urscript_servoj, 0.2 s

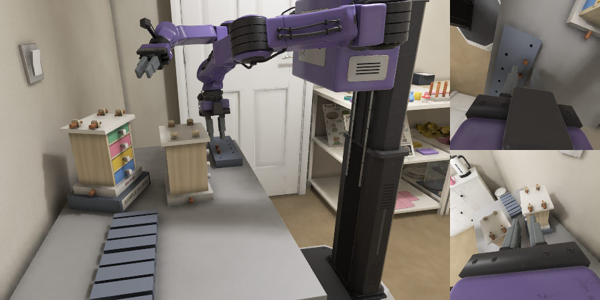R joints 84 44 95 89 114 41 -53, 624 -39 312, 33 83 -45, 93 -38 -2, 21. L joints 87 -4 71 79 62 97 -24, 413 -76 84, -3 17 -98, 98 20 0, 29. Torso joints 791. Base. Camera 520 936 428, -12 -92 -36, -99 14 -3
servoj([1.4667, 0.7711, 1.6518, 1.5566, 1.9820, 0.7130, -0.9249]) # right
rq_move(198) # right
servoj([1.5124, -0.0680, 1.2347, 1.3829, 1.0769, 1.6890, -0.4271]) # left
rq_move(176) # left
set_torso([0.791])
set_base([0.000, 0.000, 0.0000])

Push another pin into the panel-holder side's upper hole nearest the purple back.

servoj([1.4594, -0.0802, 1.2068, 1.3432, 1.0576, 1.6463, -0.4195]) # left
